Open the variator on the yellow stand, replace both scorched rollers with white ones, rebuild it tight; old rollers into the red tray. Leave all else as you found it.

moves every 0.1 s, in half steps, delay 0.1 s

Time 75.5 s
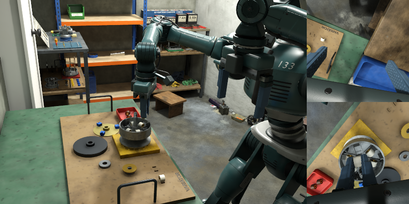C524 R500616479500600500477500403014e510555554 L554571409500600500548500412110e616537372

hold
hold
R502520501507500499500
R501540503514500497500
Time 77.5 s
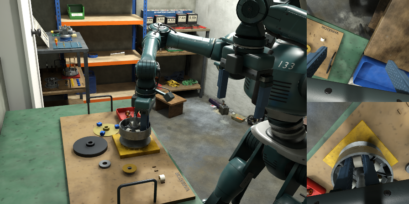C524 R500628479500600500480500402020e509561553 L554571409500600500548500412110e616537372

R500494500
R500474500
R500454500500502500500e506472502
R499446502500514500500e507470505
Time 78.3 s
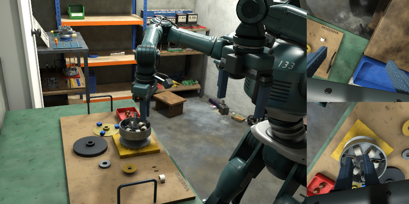C524 R500615479500600500464500407019e510554554 L554571409500600500548500412110e616537372

R511486463500536500503
R517508444500536500500
R520526432500534500504
R521538424500534500500e493502423
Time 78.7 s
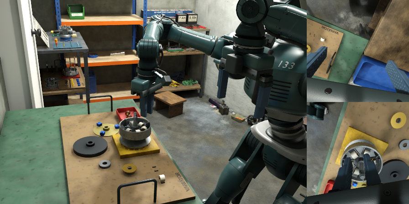C524 R502611472500600500441500419022e510552548 L554571409500600500548500412110e616537372

R523544421500536500500
R524546419499536502500
R523548421499536502504
R523546421499536502500
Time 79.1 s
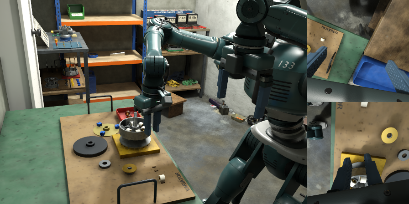C524 R507620456500600500422500437024e509553531 L554571409500600500548500412110e616537372

R523546421498536499500
R524546419498534499500
R521544424499532502500
R514528452499520502500
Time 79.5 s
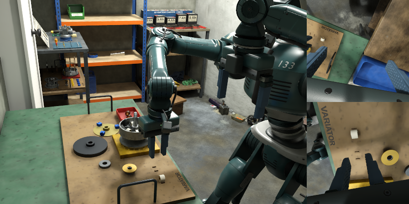C524 R512629439501600500409501459028e511559513 L554571409500600500548500412110e616537372

R505510483499508502503
hold
hold
hold
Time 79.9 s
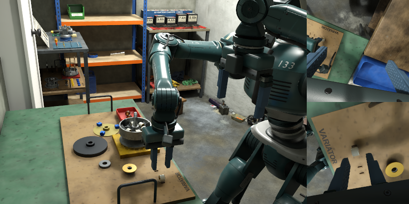C524 R514633433500600500405500468031e513561507 L554571409500600500548500412110e616537372

hold
hold
R506522502
R509542504
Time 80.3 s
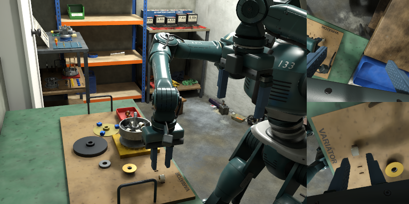C524 R514633433500600500405500468031e513561507 L554571409500600500548500412110e616537372

R507546503e500518496
R502536501e501512498
R500524500e501508498
R500516500
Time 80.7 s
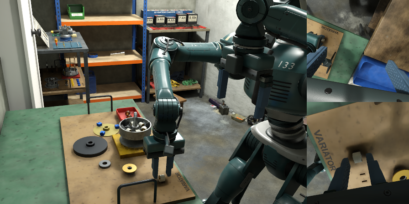C524 R515642434500600500405500468031e513564506 L554571409500600500548500412110e616537372

hold
hold
hold
R500500500498500499469
hold
